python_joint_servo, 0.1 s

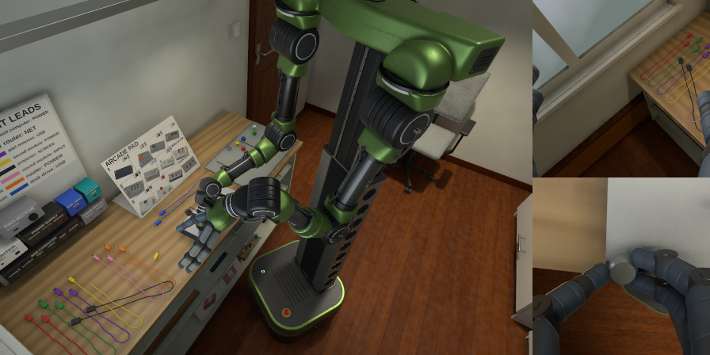R joints -6 -5 80 32 -46 126, 460 -135 63, 0 0 -100, -72 -69 0, 16, tips 0 -17 144, 12 15 146, -12 15 145. L joints 0 8 133 34 -98 69, 597 166 522, 85 5 -53, -16 -93 -34, 126, tips 0 75 145, 12 -75 147, -12 -74 146. Torso joints 825. Base. Camera 658 596 1184, -38 -59 -72, -88 48 7
right.servo_j([-0.113, -0.081, 1.395, 0.567, -0.809, 2.200])
right.gripper.move(0.016)
right.move_thumb(0.000, -0.017, 0.144)
right.move_index(0.012, 0.015, 0.146)
right.move_middle(-0.012, 0.015, 0.145)
left.servo_j([-0.001, 0.145, 2.318, 0.599, -1.707, 1.201])
left.gripper.move(0.126)
left.move_thumb(0.000, 0.075, 0.145)
left.move_index(0.012, -0.075, 0.147)
left.move_middle(-0.012, -0.074, 0.146)
torso.move(0.825)
base.move(0.000, 0.000, 0.000)

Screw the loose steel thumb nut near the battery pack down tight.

right.servo_j([-0.060, -0.028, 1.343, 0.707, -1.070, 1.777])
right.move_thumb(0.000, -0.018, 0.144)
right.move_index(0.012, 0.017, 0.146)
right.move_middle(-0.012, 0.017, 0.145)
left.move_index(0.012, -0.074, 0.147)
